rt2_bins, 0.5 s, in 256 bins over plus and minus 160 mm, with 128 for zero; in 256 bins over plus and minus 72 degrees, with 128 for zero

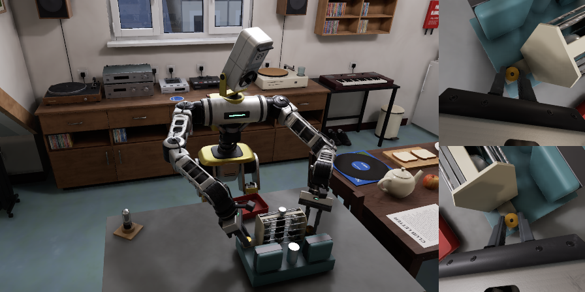R 636 -99 78, 14 48 -87, 96 -28 0, 23. L 624 137 76, 40 -30 -87, -60 -80 0, 23. Base. Camera 1403 -371 856, -86 20 -47, 21 98 1

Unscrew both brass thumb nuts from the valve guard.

0 128 128 128 129 128 118 167 128 128 128 128 128 118 167 128 128 128
